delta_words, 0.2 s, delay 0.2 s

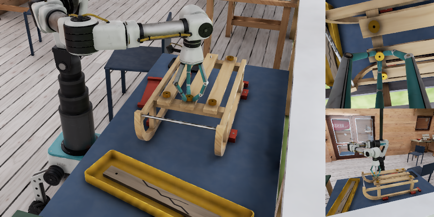R 100 719 1192, 0 100 0, 84 0 54, 23, tips 0 -18 198, 15 9 198, -15 9 199. Base. Camera 907, 0 54 84, 100 -1 0

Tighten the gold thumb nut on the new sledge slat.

R up 1 ccw 20 open 4t500499500i502502501m499501500 B500500500
